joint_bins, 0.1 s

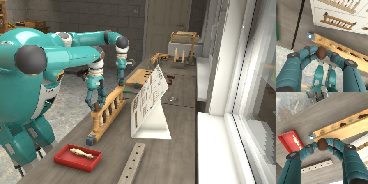R joints 109 63 -78 117 97 -85 8, 433 -132 159, 0 0 -100, 35 94 0, 21, tips 0 -20 145, 12 18 146, -12 19 146. L joints 88 79 -58 119 -86 92 -8, 439 248 158, 0 0 -100, 35 -94 0, 20, tips 0 19 145, 12 -18 146, -12 -18 146. Torso joints 421. Base. Camera 806 -1041 594, -19 92 -35, 97 22 6

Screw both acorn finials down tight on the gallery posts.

133 129 123 128 130 131 173 11 128 128 128 128 128 128 128 128 128 128 128 129 128 129 129 82 10 128 128 128 128 128 128 128 128 128 127 128 128 128
